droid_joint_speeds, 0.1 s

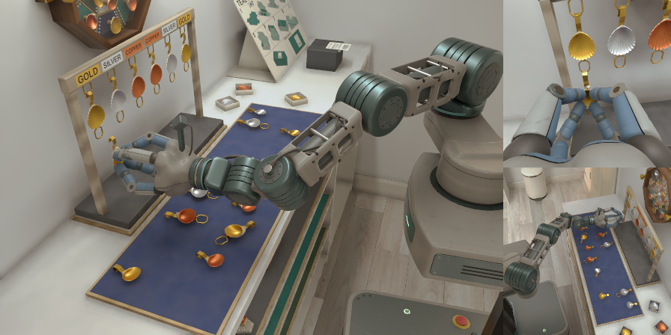R joints 77 -125 81 44 59 -17 172, 729 129 148, 99 -12 -5, -11 -60 -79, 16, tips 0 -17 157, 19 0 157, 0 18 157, -17 0 157. Torso joints 511. Base. Camera 287 772 631, 22 -79 -57, -97 -26 -2

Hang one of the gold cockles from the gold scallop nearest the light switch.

[-0.08, 0.11, 0.08, -0.07, 0.01, -0.08, 0.01, 0.99, 0.000, 0.000, 0.000, 0.000, 0.000, 0.000, 0.000, 0.000, 0.000, 0.000, 0.000, 0.000, 0.001, 0.000, 0.000, 0.00]
